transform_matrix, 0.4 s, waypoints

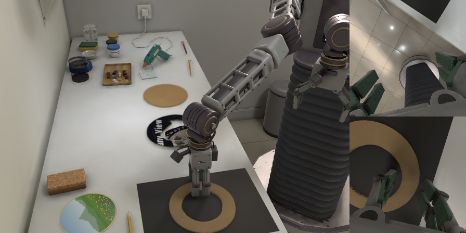R 758 -225 770, -1 1 -100, -79 -61 0, 59. L 518 22 979, 0 0 -100, 0 -100 0, 112. Camera 1419 119 1505, -70 -45 -56, -54 84 -1
right matrix: 0.609 -0.793 -0.007 0.758 -0.793 -0.609 0.010 -0.225 -0.012 -0.001 -1.000 0.770; gripper: 0.059
left matrix: 1.000 0.000 -0.002 0.518 0.000 -1.000 0.001 0.022 -0.002 -0.001 -1.000 0.979; gripper: 0.112

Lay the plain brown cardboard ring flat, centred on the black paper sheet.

right matrix: 0.616 -0.788 -0.008 0.758 -0.787 -0.616 0.010 -0.224 -0.012 0.000 -1.000 0.788; gripper: 0.066
left matrix: 1.000 0.000 -0.001 0.519 0.000 -1.000 0.001 0.022 -0.001 -0.001 -1.000 0.980
